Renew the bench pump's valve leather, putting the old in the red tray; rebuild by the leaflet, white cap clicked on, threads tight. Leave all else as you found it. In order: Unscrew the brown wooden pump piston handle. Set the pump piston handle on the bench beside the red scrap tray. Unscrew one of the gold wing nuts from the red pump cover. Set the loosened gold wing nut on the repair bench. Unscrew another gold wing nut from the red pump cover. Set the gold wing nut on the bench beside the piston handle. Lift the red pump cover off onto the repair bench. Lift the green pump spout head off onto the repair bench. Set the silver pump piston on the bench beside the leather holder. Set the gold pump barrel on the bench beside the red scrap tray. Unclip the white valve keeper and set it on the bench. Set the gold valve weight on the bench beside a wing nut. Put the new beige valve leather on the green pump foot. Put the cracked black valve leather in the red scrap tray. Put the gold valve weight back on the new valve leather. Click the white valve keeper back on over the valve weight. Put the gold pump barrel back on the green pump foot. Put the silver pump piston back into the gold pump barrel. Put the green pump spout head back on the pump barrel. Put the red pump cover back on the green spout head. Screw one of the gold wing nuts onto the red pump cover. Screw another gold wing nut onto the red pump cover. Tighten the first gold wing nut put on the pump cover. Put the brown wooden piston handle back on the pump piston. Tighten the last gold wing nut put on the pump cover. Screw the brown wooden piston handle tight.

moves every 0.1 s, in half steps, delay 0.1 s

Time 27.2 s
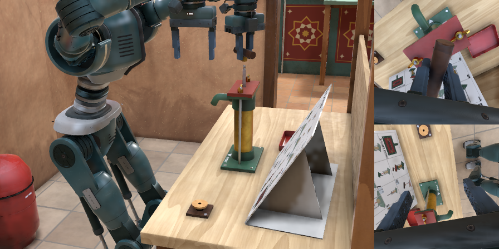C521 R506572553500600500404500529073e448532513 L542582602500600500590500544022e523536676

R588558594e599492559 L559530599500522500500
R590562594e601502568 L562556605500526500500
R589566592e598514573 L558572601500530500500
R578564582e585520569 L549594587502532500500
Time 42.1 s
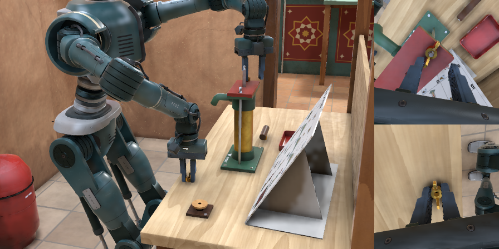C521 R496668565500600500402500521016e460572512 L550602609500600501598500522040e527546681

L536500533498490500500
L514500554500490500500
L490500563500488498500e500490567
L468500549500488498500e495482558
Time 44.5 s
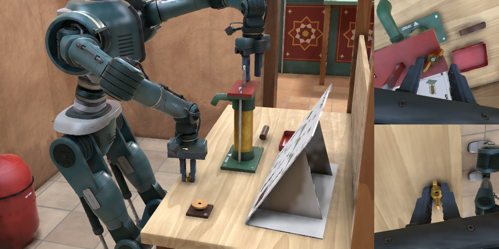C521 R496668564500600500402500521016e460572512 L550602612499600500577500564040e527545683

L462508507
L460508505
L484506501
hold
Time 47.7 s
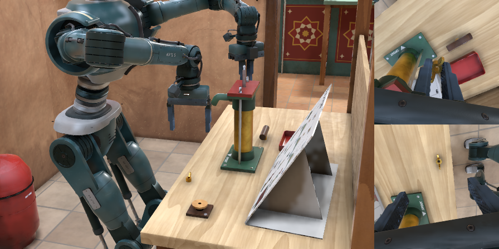C521 R499624566500600500403500523094e453552509 L545614634500600500590500543016e526549704

R549376534500504500500e532438535 L504616568502546500500
R562388546500504500500e548442548 L503620558500546500500
R578416560500504500500e567456564 L502624543500544500500
R595442571500504500500e583468579 L502626533500540500500
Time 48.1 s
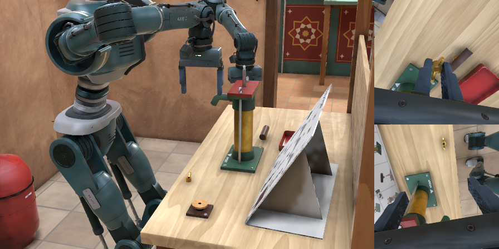C521 R509599574500600500403500526094e459540515 L546638647499600500599501511016e525560715

R606470577500504500500e589482590 L500612520500530498500
R608488577e586496596 L500594512500522498500
R597504571500502498500e573510589 L499564504500514500500
R579514558500502498500e557516576 L500538502500508500500
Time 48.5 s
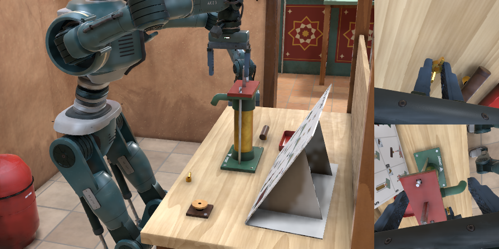C521 R530593590499600500404499528094e476536534 L546660651500600500600500490016e525570715

R552522536e537516552 L500518500
R527524517
R511518504
hold
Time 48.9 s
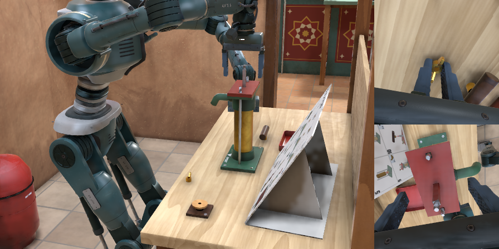C521 R540597597499600500404499529094e485539545 L546664651500600500599500488016e525573714

hold
hold
R504520509500502500500 L502508498
R507538518 L502518498
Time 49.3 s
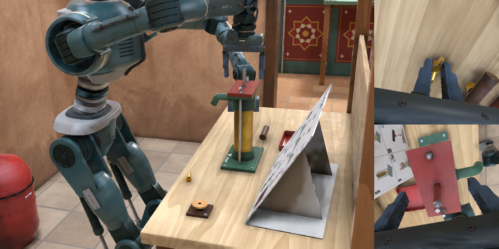C521 R540599597500600500404500529094e485540546 L546664651500600500599500488016e525573713

R505544515 L502520500
R501536504 L500514500
R498526500 L498506500
R500516500 L498506500
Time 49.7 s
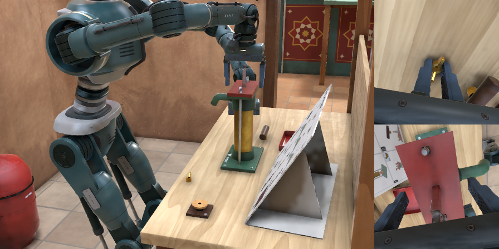C521 R541606599500600500405500530094e487544547 L546667651500600500599500488016e525575713

R502510500
hold
hold
hold
R500498500500500500469 L500504500500500500520
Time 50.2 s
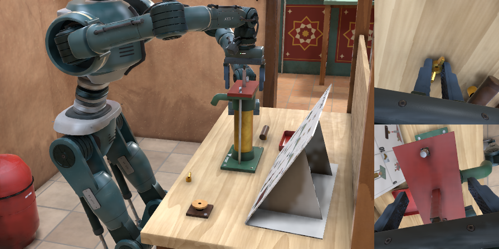C521 R541608599500600500405500530094e488545547 L546667651500600500599500488016e525575713

L500502502
hold
hold
hold
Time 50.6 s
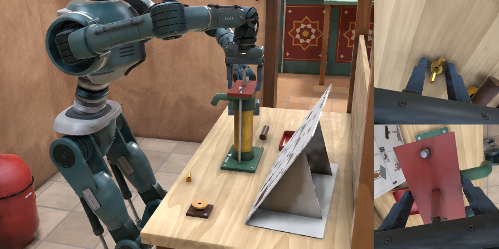C521 R541607599500600500405500530074e487544547 L546667651500600500599500488034e525575713

hold
R500482500 L500484500500500500540
R500462500e493476503 L500462500500500500540
R500430500e489462504 L500426498500502500540
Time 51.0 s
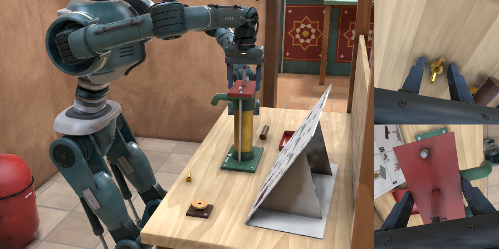C521 R541606599500600500405500530074e487543547 L546665651500600500599500488044e525573714

R500406502e488458508 L499398496500502500540
R500398502e488458510 L500378492500504500536
R500402500e488460512 L497368485500506500500
R496410491e486464508 L497366475500508500500
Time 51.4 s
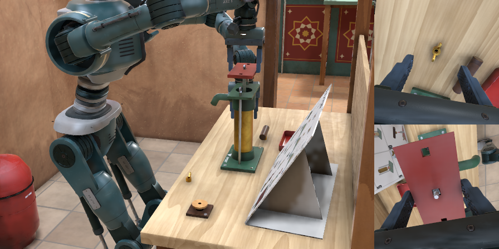C521 R541588599500600500405500530074e485535549 L546644650500600500599500486080e524562718

R492418478e482468497 L495368462500510502500
R482444442e469478462 L494374448500510502500
R471472407e454490428 L492382433500508500500
R461504381e444508406 L488396412500510500500
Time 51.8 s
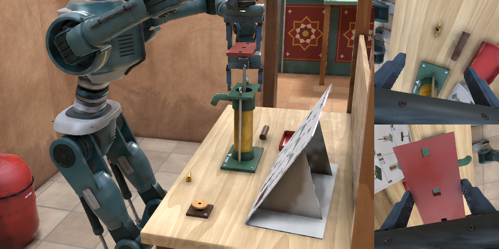C521 R539575594500600500404500530074e482530547 L545620644500600499598500480094e524553715

R460528376e440520405 L487412396502510500500
R465566392e447536415 L487430384502508500500
R472596411e456548429 L486444379500508500500
R479618437e470556445 L486462390
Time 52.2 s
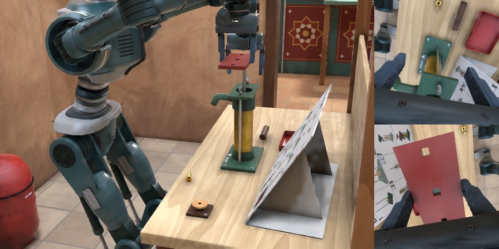C521 R532582570500600500405500530074e470534527 L543601623500600500596500474094e527544696

R485628452e481558460 L489476406498504500500
R490636468e491560472 L491496437
R492636476e497558481 L496512467498502500500
R493636484e506558491 L500512488
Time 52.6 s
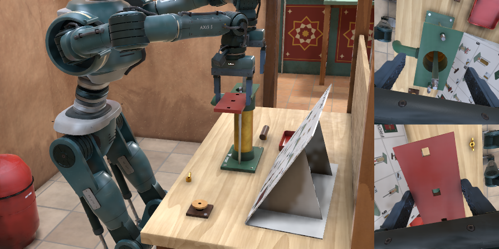C521 R528613558500600500405500530074e466550517 L541596603500600500596500470094e526542676

R494636487e511558498
R498636489e514564503
R499634494e519562510
R498622498e521558516
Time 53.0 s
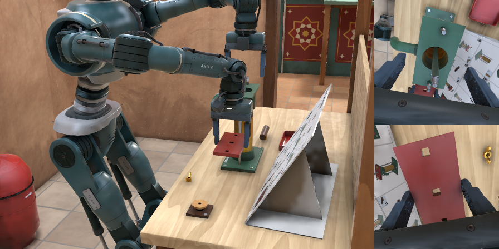C521 R527639555500600500405500530074e467560517 L541597602500600500595500470094e526543675

R498604500e515552515
R502570500e510538512
R502542502e508524510
R502514502e505510505
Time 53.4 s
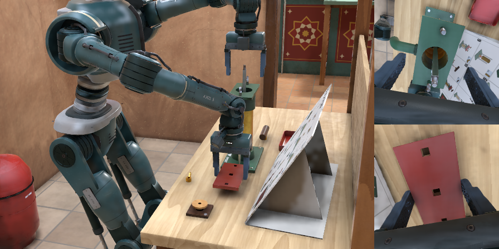C521 R527663555500600500404500530074e471572520 L541597602500600500595500470094e526542675

Re500502500
L498498500
hold
hold
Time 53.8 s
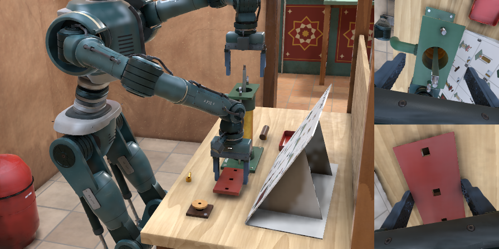C521 R527664555500600500405500530074e471573521 L541597602500600500595500470094e526543675

hold
hold
L498500502
R500496500
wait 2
R500504500 L498524491
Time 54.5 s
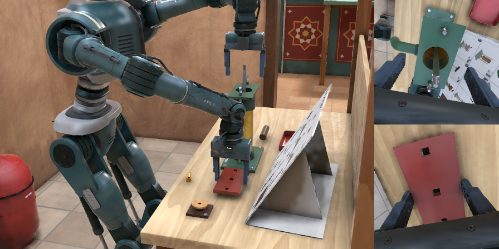C521 R527664555500600500405500530074e471573521 L541597602500600500595500470094e526543676

R500512500 L495546483
R500514500 L495554485502500500500
R500508500 L497540495
R500502500 L498530502
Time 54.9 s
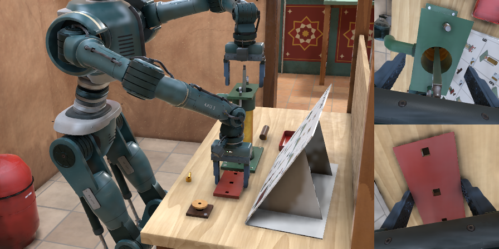C521 R527667555500600500404500530074e472574521 L540605599500600500595500470094e526546673

R498500500 L500520502
L500510500e500500502
Le498494500
hold
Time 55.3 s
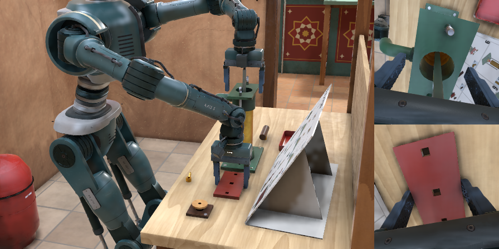C521 R527667555500600500404500530074e472575521 L540609599500600500596500470094e527549673

hold
R500496500 L500500500
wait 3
R500500500500500500520 L500500500500500500469
hold
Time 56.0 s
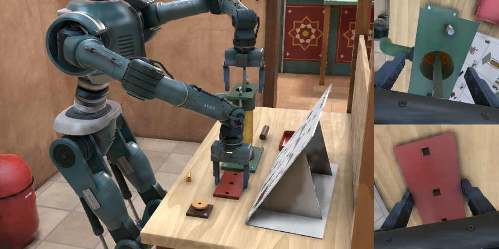C521 R527667555500600500404500530074e471575521 L540609599500600500595500470094e527548673

hold
hold
hold
hold
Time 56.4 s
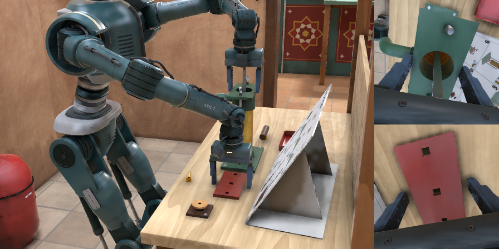C521 R527667555500600500404500530094e472575521 L540609599500600500595500470074e527548673

R500500500
R500488500
R498476500
R498478500
R500490502
hold
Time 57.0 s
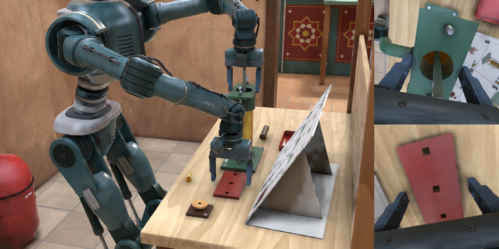C521 R527664555500600500404500530094e471573520 L540609599500600500595500470074e527548673

hold
R500494500500500500460 L498484500
R500488500500500500460 L498464502
R500476500500500500460 L498432500
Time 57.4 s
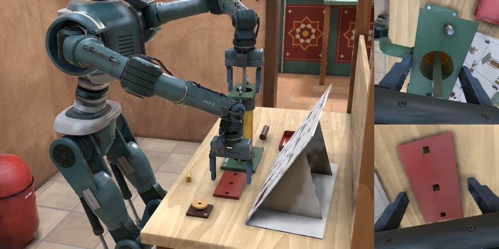C521 R527664555500600500404500530092e471573520 L540609599500600500595500470074e527548673

R498466500500500500460 L498408500
R500452502500500500460 L498392500e484450497
R500444502500500500467 L500394500e482452497
R501434506 L500400500e481454494
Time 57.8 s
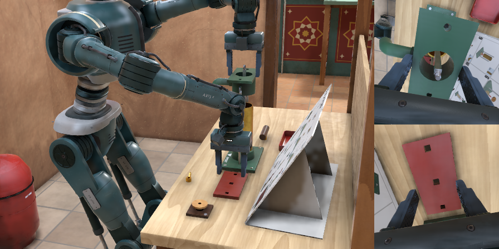C521 R527657555500600500405500530056e470570519 L540594599500600501595500470074e525541673

R501428506 L498408502e483464493
R502422509 L499412504e481462492
R502424511 L500426508
R503424515 L510454532
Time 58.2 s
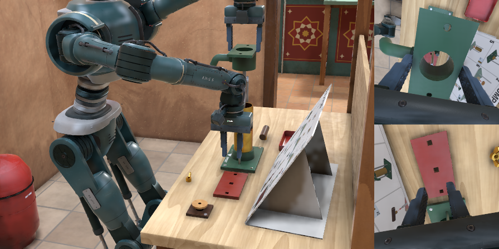C521 R528640557500600500404500530032e468561517 L540573600500600500595500470074e520531671

R503426517e499460504 L519488561
R506426523 L532522591
R507426526 L537546609e519528603
R507428528 L537560615501500504500e514534608
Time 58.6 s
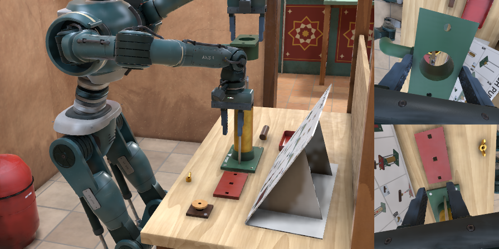C521 R528627560500600500404500530032e468555518 L544572610501600500595499470074e523533681

R509430530 L535564615e507538603
R509434536 L534568612e500540596
R511436539 L536570611504500503500e493544590
R514440543 L535572606e489542579
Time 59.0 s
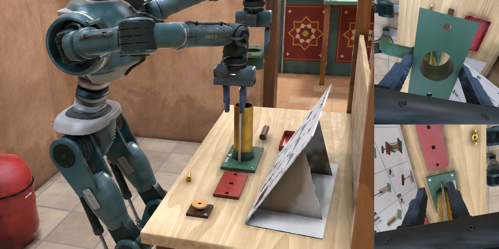C521 R530612566500600500404500530032e470548522 L552587634499600500595501470074e524541704

R515442548 L531576604503500505500e484542574
R514446554 L530584601e481542570
R516450556 L531588597501498504500e481542559
R518454558 L528594589e483542548
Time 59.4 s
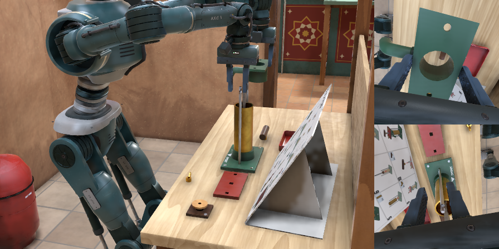C521 R534600576499600500405500530032e475542529 L559605656498600501595502470074e521550720

R518456558 L525600582502500502500e485542538
R516460558 L522610569502500502500e492546523
R514462554 L518612556502500502500e496542511
R514470545 L509604536e502536500
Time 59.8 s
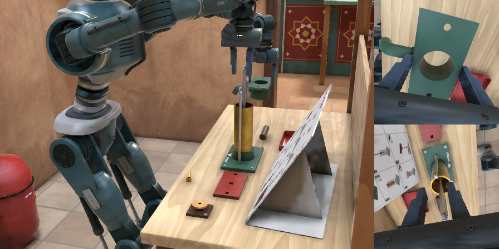C521 R537591588499600500404500530032e481538539 L564628673497600501595503470074e518560729

R511478539 L504586521502500502500
R508490532 L500558508
R507498526 L500534502
R503506515 L500510498
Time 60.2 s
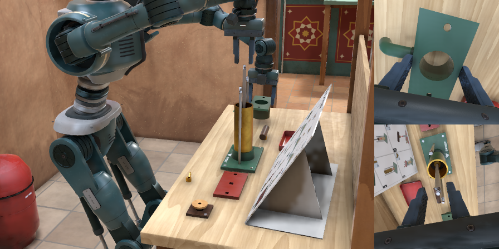C521 R540586598499600500404500530032e485536548 L566649679496600502595505470074e518568728

R501508506
hold
L498490500502500502500
hold
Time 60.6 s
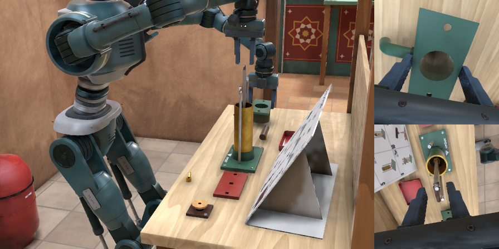C521 R541587599500600500404500530032e485537549 L566651679496600502595505470074e519569727

hold
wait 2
R496498499 L498490498
hold
hold
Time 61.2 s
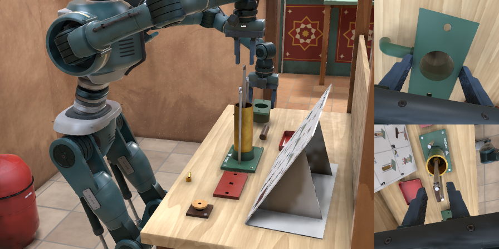C521 R541587599500600500404500530032e485537548 L566651679495600502595505470074e519569727

hold
R498528500500490498500 L500502500
R500554500500482498500 L498510500
R500562500500484500500e507526493 L498512500
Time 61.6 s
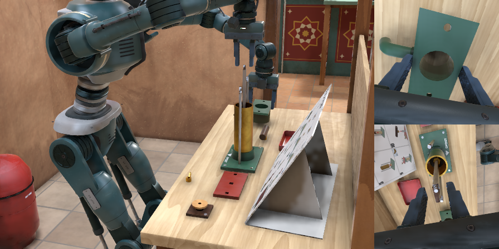C521 R541591599500600500403500525032e485538548 L566652679495600502595505470074e519569727

R500548500e505516497 L500504500
R498534500 L500498500
R498524500 L498496500
R498512500
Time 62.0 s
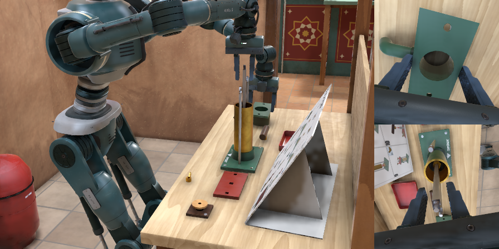C521 R541600599500600500402500521032e487542547 L566654679495600502595505470074e519570726

hold
hold
hold
R500498500500500500468 L498506500500500500520
L498510498
